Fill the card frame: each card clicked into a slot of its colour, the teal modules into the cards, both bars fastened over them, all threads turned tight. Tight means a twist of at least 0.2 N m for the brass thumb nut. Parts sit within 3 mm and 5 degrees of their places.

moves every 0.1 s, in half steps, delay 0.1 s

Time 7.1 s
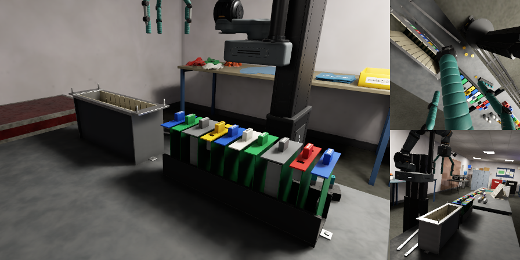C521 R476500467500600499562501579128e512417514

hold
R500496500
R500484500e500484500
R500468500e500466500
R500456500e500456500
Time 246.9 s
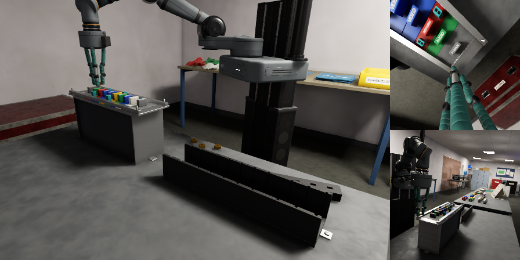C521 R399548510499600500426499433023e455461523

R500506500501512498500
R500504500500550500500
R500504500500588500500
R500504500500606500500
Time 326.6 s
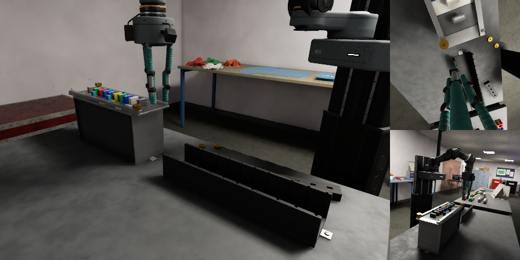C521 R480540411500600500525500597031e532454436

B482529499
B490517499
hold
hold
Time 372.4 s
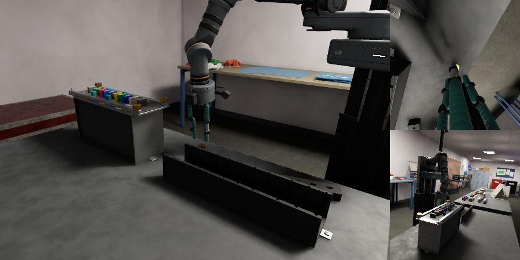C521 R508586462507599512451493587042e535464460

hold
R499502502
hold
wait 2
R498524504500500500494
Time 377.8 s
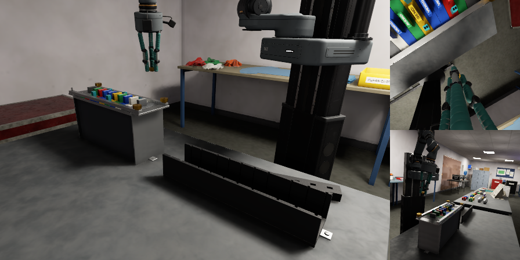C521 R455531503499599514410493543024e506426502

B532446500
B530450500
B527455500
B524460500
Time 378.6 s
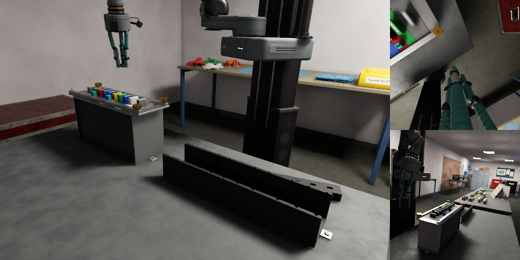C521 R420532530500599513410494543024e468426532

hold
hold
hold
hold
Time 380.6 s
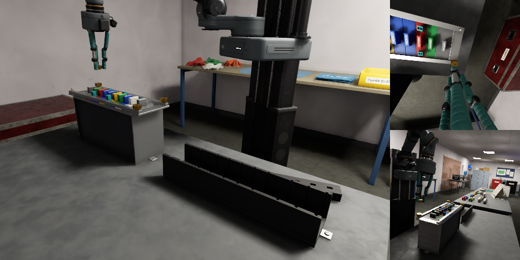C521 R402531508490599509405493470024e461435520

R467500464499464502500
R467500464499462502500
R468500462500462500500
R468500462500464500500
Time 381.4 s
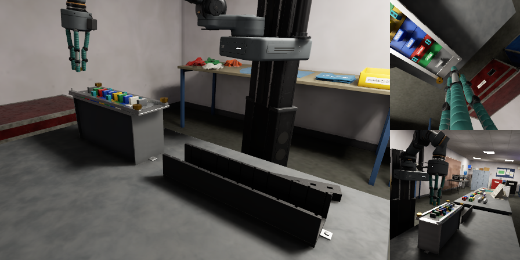C521 R388531491487599502438493422024e453449509

R483506480502476501500
R486514482500488500500
R487522485
R491520491
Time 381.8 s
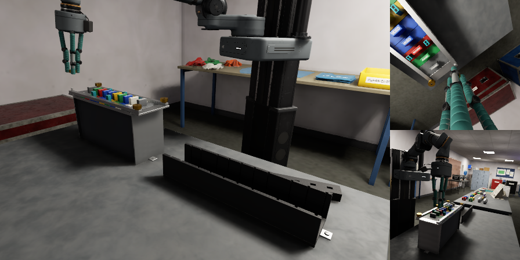C521 R385534488486599501448493415024e451453507

R496512498
R499506502
hold
hold
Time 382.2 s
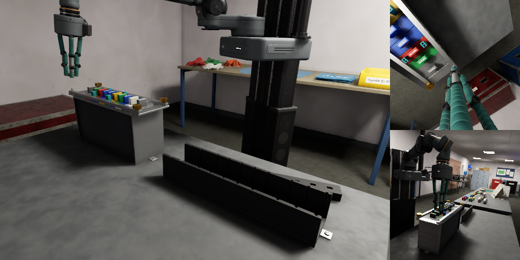C521 R384536487486599501448493415024e450457506

R501500498500498500500
hold
hold
R495518502
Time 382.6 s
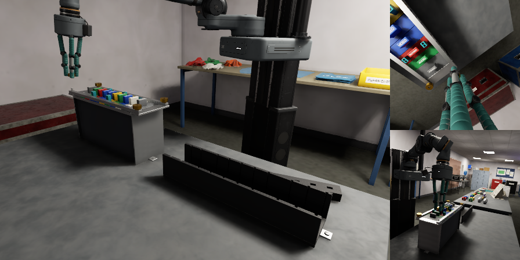C521 R384536487486599500448493415024e450456506

R488536501
R488540501
R493534501
R498528499
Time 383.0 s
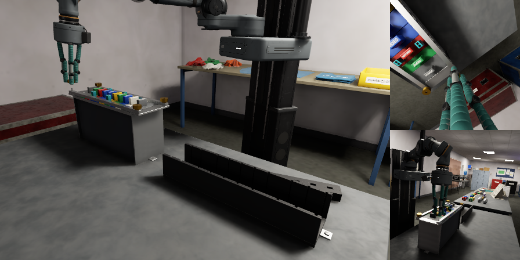C521 R382544487486599501448493415024e448463505

R498524499
R498522499
R500520500
R499510502
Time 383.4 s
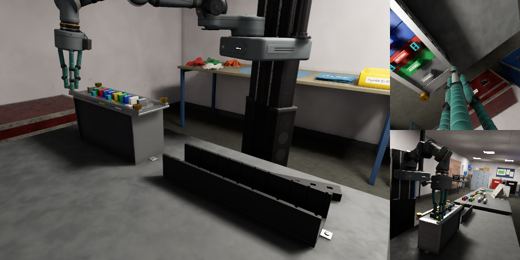C521 R382548487486599500448493415024e448466505

hold
hold
R500508500500504500500
R500506500498514499500
R500504500493548501500
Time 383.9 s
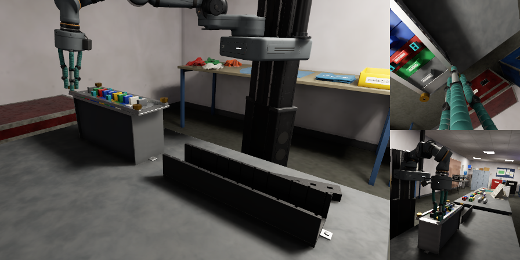C521 R382548487486599501448493415024e448466505

R500504500488584501500
R500504500484600501500
R500504500484604501500e499504506
R500504500484604501500
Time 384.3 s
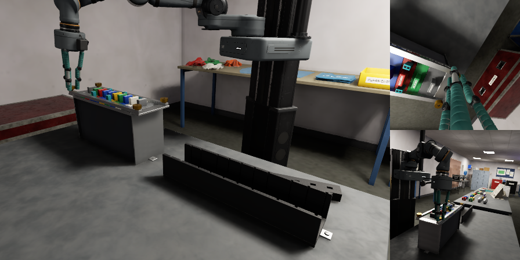C521 R382548487486599501412488454024e448466504

R500504500484604501500
R500504500484606501500
R500504500486606502500
R500504500485606504500
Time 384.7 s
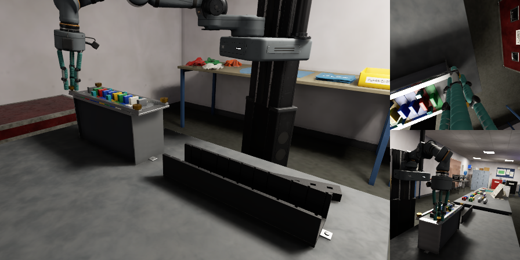C521 R382548487486599501406487531024e448466504

R500502500483604503500
R500502500483604503500
R500502500484606501500
R500502500484606501500
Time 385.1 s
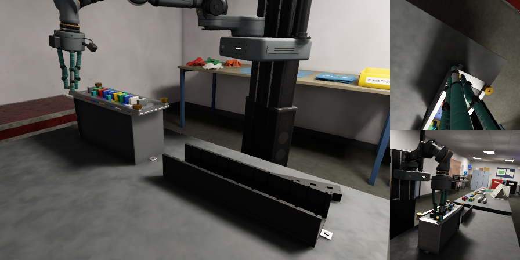C521 R382549487486599501456493589024e448465503

R500502500483604503500
R500502500485604504500e498490504
R500502500486606502500
R500502500486606502500
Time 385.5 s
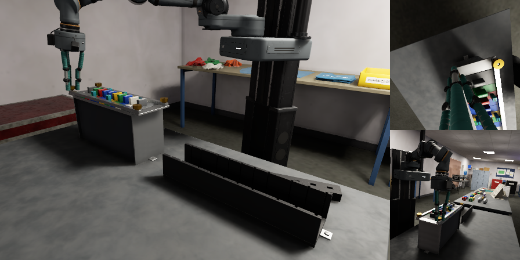C521 R382548487486599501532504595024e448465503

R500502500486604502500
R500502500483604503500
R500502500483604503500
R500502500484604501500
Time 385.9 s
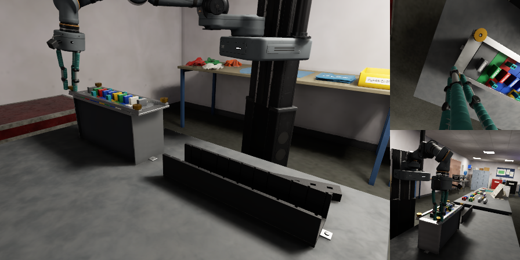C521 R382549487486599501593513534024e448464501

R500500500484606501500
R502500501486606502500
R500500500486604502500
R500500500486604502500
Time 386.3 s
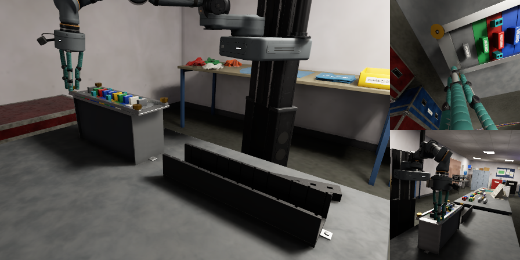C521 R382549487486599501593513466024e449465500

R500500500486604502500
R500500500486604502500
R500500500486596502510
R500500500490558502507
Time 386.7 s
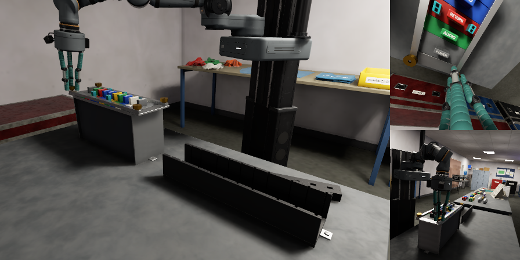C521 R382549487487599501533506406024e449469498

R500500500497510501500
R498500499506452501500
R498502499512410499500
R498500499513394500500
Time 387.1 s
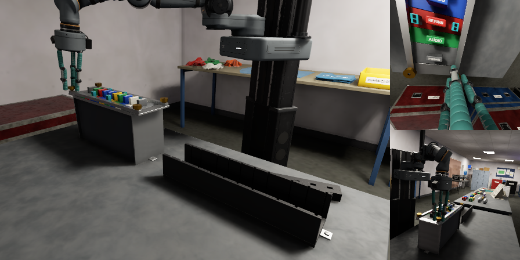C521 R382549487486599501532505405031e450468498

R499500502513392500500
R500498500514390498500
R500500500514390498500
R498500499513392500500
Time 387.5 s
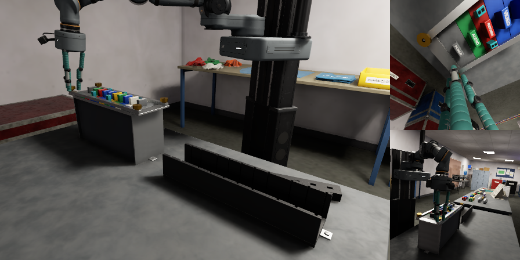C521 R382549487486599501590513459031e449465500

R499500502513392500500
R500500500514392498500
R499500502514392498500
R500502500514390498500
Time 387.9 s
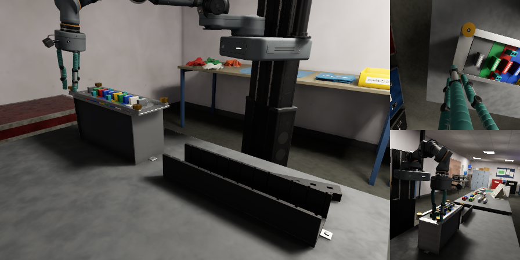C521 R382549487486599501586512549031e448464502

R501502503514392498500
R501502503516392499500
R500500500514390498500
R501500498514390498500
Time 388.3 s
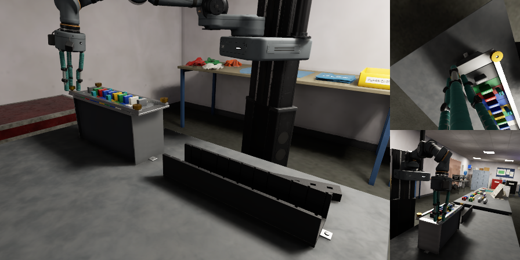C521 R382549487486599501522502598031e448465503

R500500500514392498500
R500500500514392498500
R500500500514392498500
R500500500514390498500
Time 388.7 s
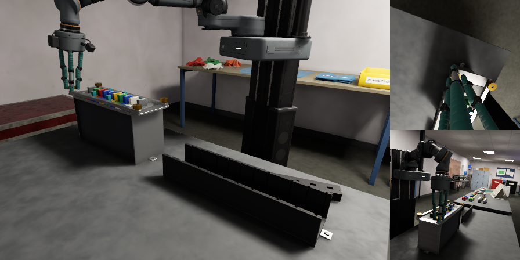C521 R382549487486599501452493587031e448465504

R500500500514392498500
R501502503514392498500
R501502503516392499500
R499502502516392499500
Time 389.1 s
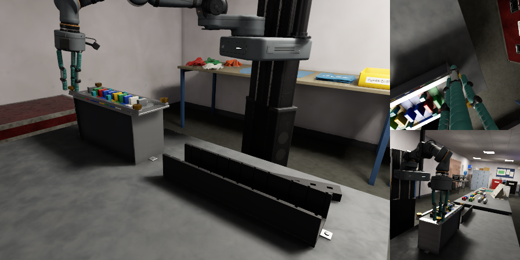C521 R382549487486599500403487522031e448466504

R499500497514390498500
R500500500514392498500
R500500500513392500500
R500500500515392501500
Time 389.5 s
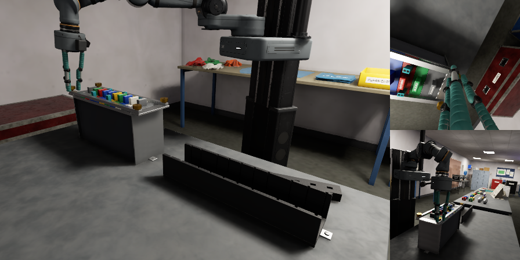C521 R382549487486599500425490435031e448466505

R500498500514398498500
R502500501510436498500
hold
R499500502500498500500
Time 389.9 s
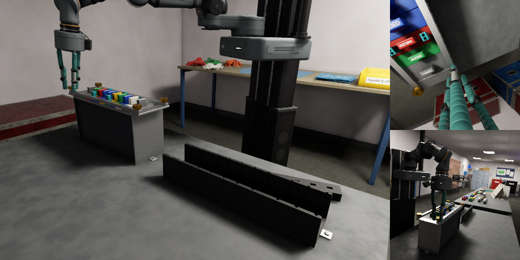C521 R382549487486599501474497403031e448466505

hold
hold
hold
hold
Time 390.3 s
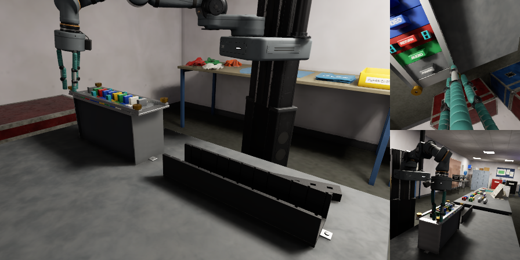C521 R382549487486599500474497403031e448466505

R500500500500502500491
R500500500498512499500
R500500500493550501500
R500502500488588501500e503500504
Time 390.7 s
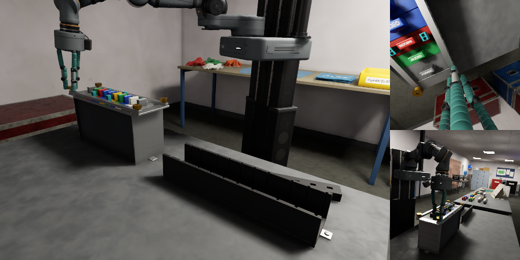C521 R382549487486599500458494409025e448466505

R500500500486606502500
R500500500486610502496
R500500500486608502500
R500500500484608501500
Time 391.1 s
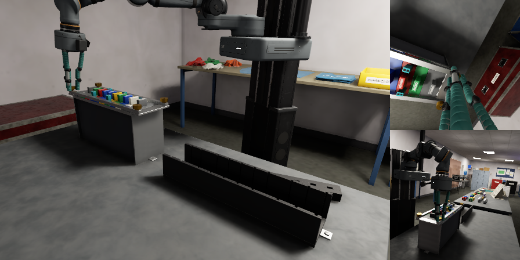C521 R382549487486599501409488459024e448466504

R500500500484610501500
R500500500484610501500e500504504
R500500500484608501500
R500500500483608503500
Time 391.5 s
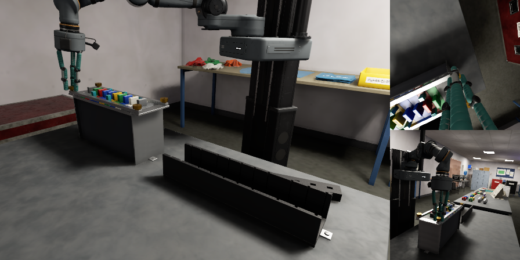C521 R382549487486599501409487541025e448466504

R500500500486608502500
R500500500486610502500
R500500500484610501500
R500500500483608503500
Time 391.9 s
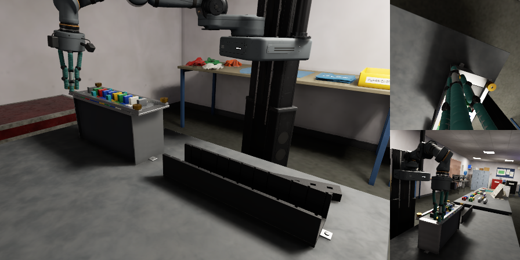C521 R382549487486599501469494595024e448466503

R500500500485608504500
R500500500486610502500
R500500500486610502500
R500500500484608501500
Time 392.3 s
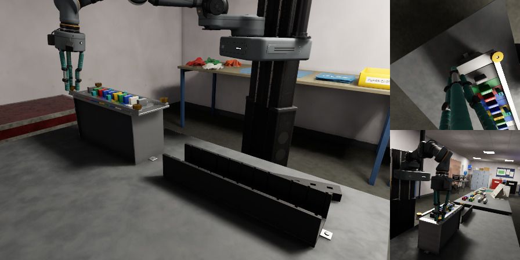C521 R382549487486599501549506587024e448465503

R500500500484608501500
R500500500486608502500e502498501
R500500500486610502500
R500500500483610503500
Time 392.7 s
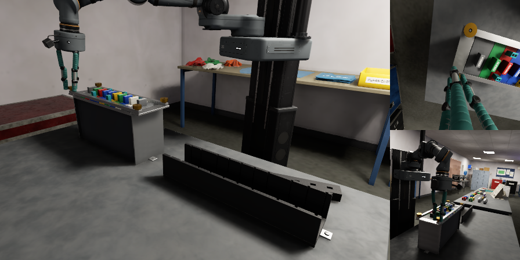C521 R382549487486599501598513512025e448465502

R500500500484610501500
R500500500486608502500
R500500500486608502500
R500500500486610502500
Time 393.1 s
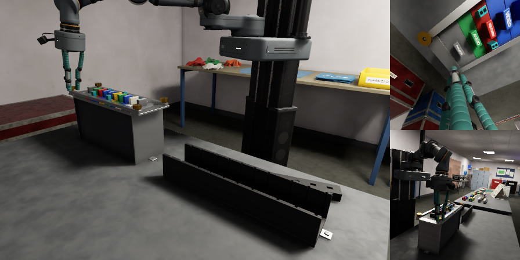C521 R382549487486599500575511435024e449465500

R500500500487610500500
R500500500487600500510
R500500500490560502507
R500500496496512503500
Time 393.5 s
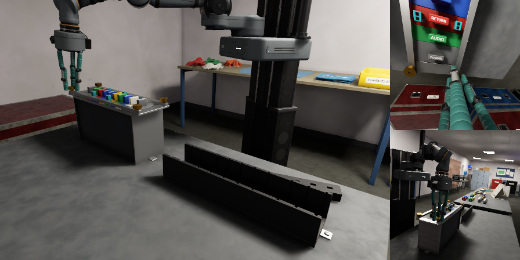C521 R382549488487599501520504402031e449468499

R498502495506454501500
R496502498512412499500
R498500504514394498500
R498500504513390500500
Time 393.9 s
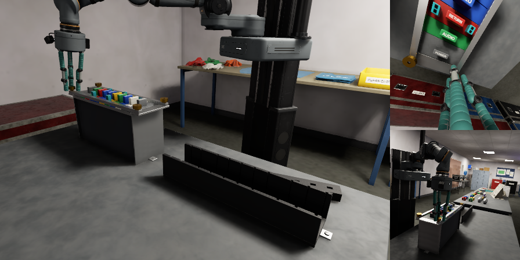C521 R382549487487599501558509419032e449466499

R499498497513392500500
R499500497514392498500
R498500499514392498500
R499500502514392498500
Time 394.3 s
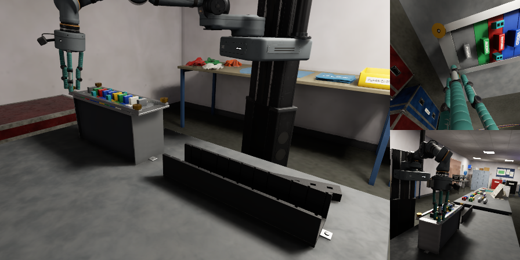C521 R382549487486599501598514489032e448465501

R501500503514390498500
R502500501513392500500
R500502500514392498500
R501502503514392498500
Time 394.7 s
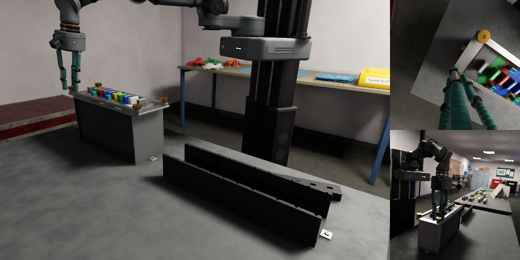C521 R382549487486599501567509573032e448465503

R499502502514390498500
R500500500514392498500
R501498498514392498500
R500500500514390498500
